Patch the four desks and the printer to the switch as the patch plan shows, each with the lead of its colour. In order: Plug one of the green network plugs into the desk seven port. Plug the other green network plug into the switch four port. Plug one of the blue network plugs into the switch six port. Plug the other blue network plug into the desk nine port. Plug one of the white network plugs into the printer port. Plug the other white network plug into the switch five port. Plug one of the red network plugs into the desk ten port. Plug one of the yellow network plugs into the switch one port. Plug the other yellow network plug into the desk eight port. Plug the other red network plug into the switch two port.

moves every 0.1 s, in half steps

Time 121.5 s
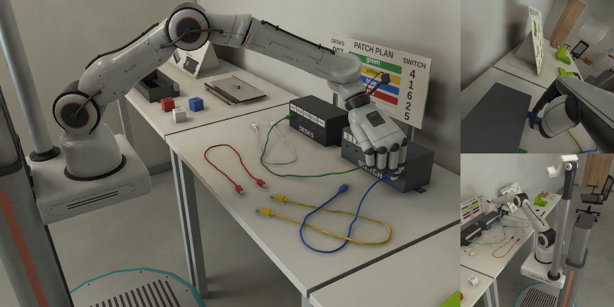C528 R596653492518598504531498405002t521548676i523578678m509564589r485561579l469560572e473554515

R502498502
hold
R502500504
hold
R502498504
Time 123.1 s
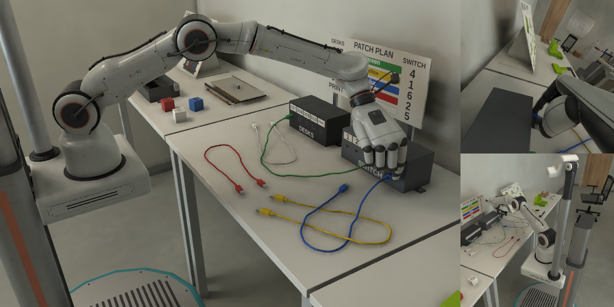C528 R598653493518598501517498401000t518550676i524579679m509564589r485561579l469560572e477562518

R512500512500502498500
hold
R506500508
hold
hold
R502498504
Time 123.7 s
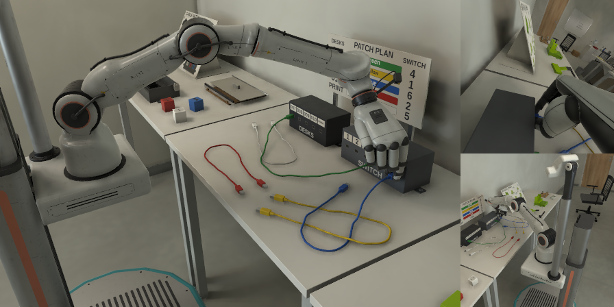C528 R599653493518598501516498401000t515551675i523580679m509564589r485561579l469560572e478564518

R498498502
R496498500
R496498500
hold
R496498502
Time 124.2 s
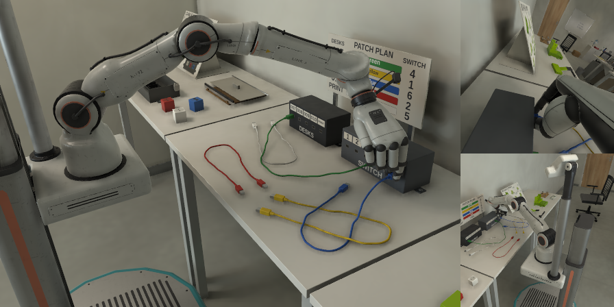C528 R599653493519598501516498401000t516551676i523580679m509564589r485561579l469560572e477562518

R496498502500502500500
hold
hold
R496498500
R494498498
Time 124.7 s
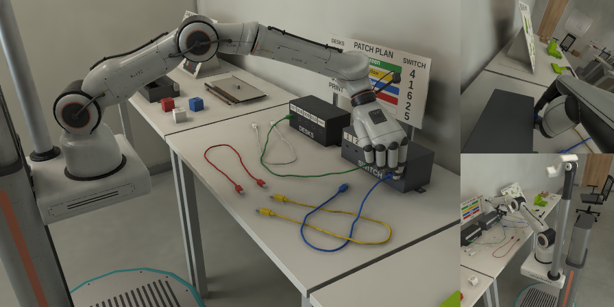C528 R598653493519598501516498401000t517550676i523579679m509564589r485561579l469560572e477562518

hold
hold
R496496500t505521493i504476491
R498496502t502507498i501492497
R500496502t500499500i500501500
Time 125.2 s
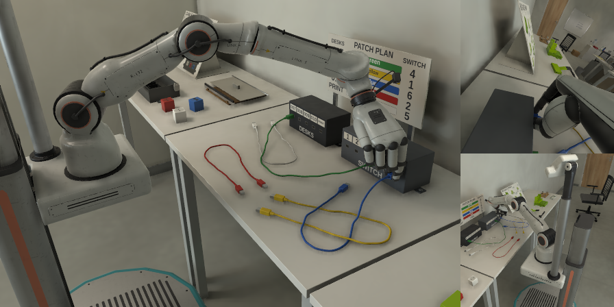C528 R598653493518598501516498401001t517550676i523580679m509564589r485561579l469560572e477562518

R498494502500500498500t500499500i500501500
R498490500t501498500i500501500
R498488500t501498500i500501500
Rt501494500i499506499m500499502r500499502l500499502
Rt503494500i499509498m500501505l500500504
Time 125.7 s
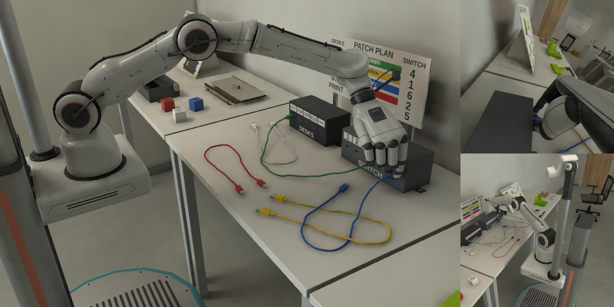C528 R598652493519598501516498401008t518545676i522584678m509564591r485560580l468559573e476561518

Rt503497500i499507499m500500507r500497508l501498505
Rt503501500i500503500m500496508r500498505l502497508
R496494500t502497501i500504501m499498509r501496506l501498505
R486482496t502491501i500507500r501497505l500500504
R474466490500498500500t502490501i499507500m499502505l500500502
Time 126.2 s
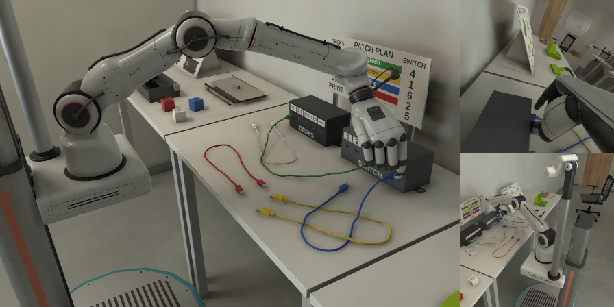C528 R597650493519598501516498401020t521538677i522595678m509562603r486555590l469557581e476559518

R458454486500492502500t500494500m500500503r500500503l500500502
R446452486500486502500t500499500
R434458486500480504500t500501500r499501502l501499501
R426468486500476504500l501499501
R420482488500472504500r500501502
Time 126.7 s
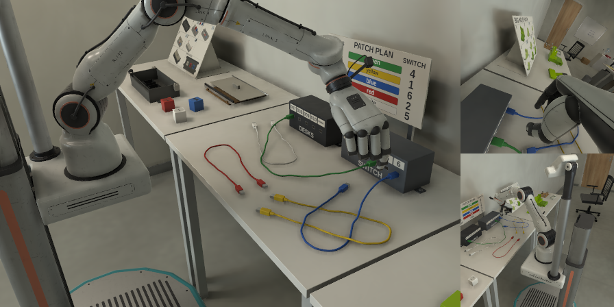C528 R581640489517598504533498406024t522535677i521597678m509562605r486556593l470556584e461538514

R418492490500468504500l500499501
R420502492500466504500r500501501
R426512496500466504500
R438522500500468504500
R454530502502472504500l501500500
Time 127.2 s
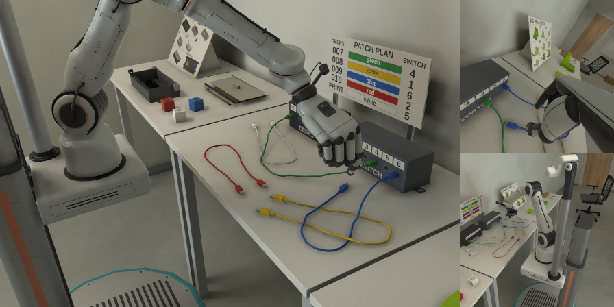C528 R562643489512599508561499421023t522535677i521597678m509562605r486557594l469555585e444524511

R472532504502478502500
R486530504500484502500
R494516504500492500500
hold
hold
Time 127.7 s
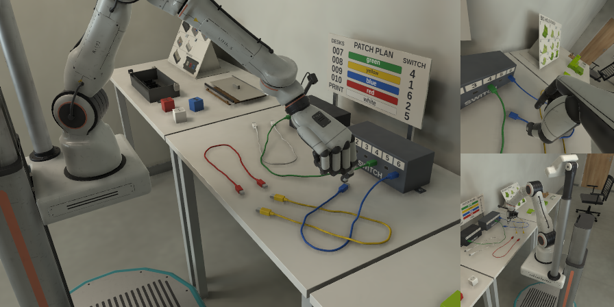C528 R559648490511599510568500427023t522535677i521597678m509562605r486557594l470555585e443524509

hold
hold
hold
R508504510
R518510520500500502500
R526524528
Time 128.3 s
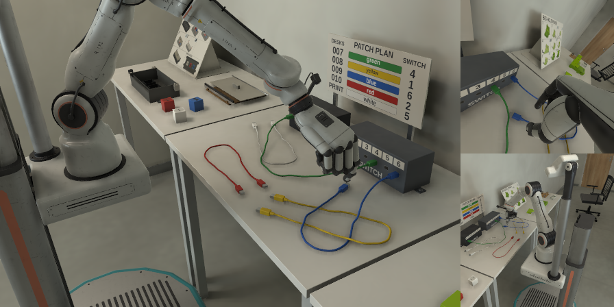C528 R562650492510599510568500427023t522535677i521597678m509562605r486557594l470555585e445525510

R528536532
R520546528
R512546520500500498500
R506536510
R502524502
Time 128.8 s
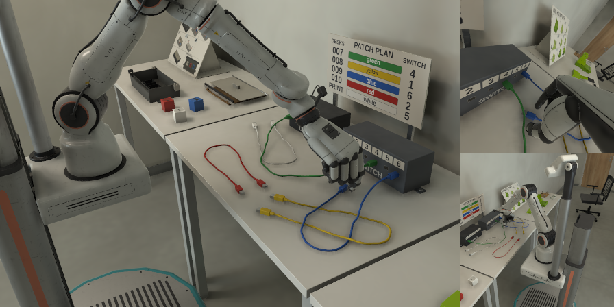C528 R566662498510599510568500427023t522535677i521597678m509562605r486557594l470555585e454531512

R500512500
hold
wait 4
R498498498
hold
hold
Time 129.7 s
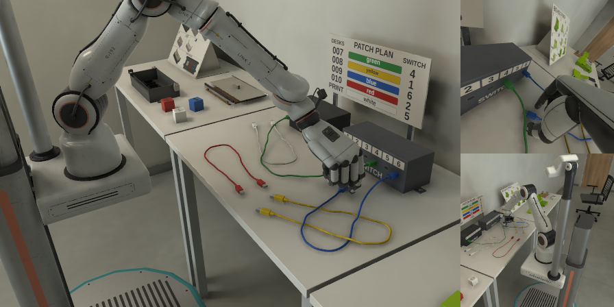C528 R567663497510599510568500427023t522535677i521597678m509562605r486557594l470555585e455532512

hold
R498498498
R498500498500498500500
R498502498
R498502498
R498502500
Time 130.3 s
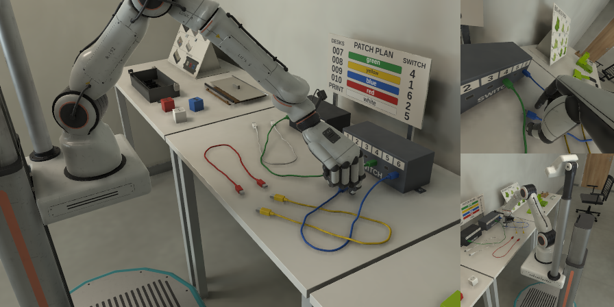C528 R567663497510599510569500427023t522535677i521597678m509562605r486557594l470555585e455533512

R498502500
R498504500
R498498500
Rt500501500
hold
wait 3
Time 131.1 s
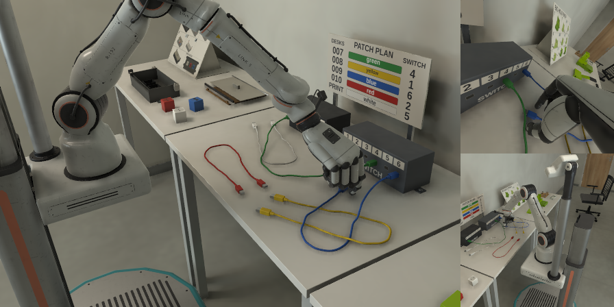C528 R567664497510599510569500427023t522536677i521597678m509562605r486557594l470555585e455533512

Rt499503500i500498500
Rt500506500i500495500
Ri500495500
R498500498t500506500i500495500
Rt500505500i500494500
Rt499505500
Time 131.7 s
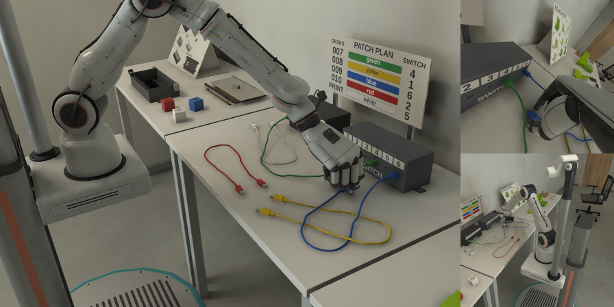C528 R567664497510599510569500427013t522542677i522591678m509562605r486557594l470555585e455533512

R498500500t499506500i500494500
Rt499506500i500494500
Rt500506500i501494500
Rt500507499i501494500
Rt500507499i501494500
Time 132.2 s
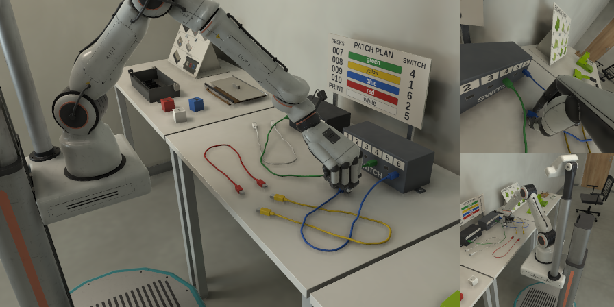C528 R567664497510599510569500427002t521549678i523583679m509562605r486557594l470555585e455533512

Rt501507498i501493498r500500499
Rt501515495i502486494m500500496r500500496l500501497
Rt502522492i503479491l501500496
Rt502523492m500500495r500500496l501501496
Ri504479492m500500495r500500496l501501496
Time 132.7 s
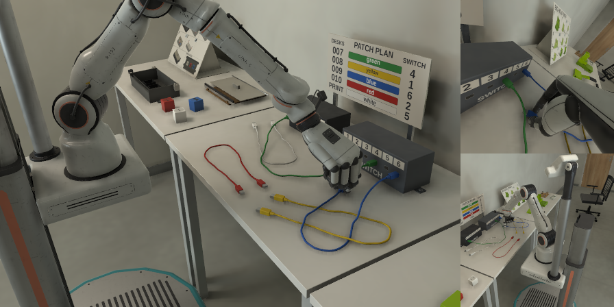C528 R567664497510599510569500427000t521551677i523581678m509562601r486557590l470556581e455533512

Rr500500496
Rm500500496r500501496l500501497
Rm500500496r500501496l500501497
hold
R492496494m500500496r500501496l500501497
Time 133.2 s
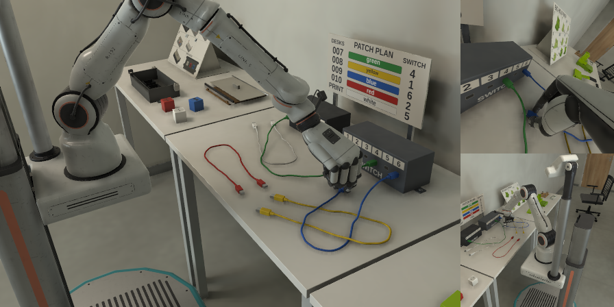C528 R567664497510599510569500427000t521551677i524581678m509562595r486558584l470558576e455533512

R486494488m500500496l500501497
R482490484t502517495i502483494m500500496r499501497l500501497
R482488484t501510497i501490497m500501497r499502498l500501498
R478480484m500502498
R474468484i501490497r500502499
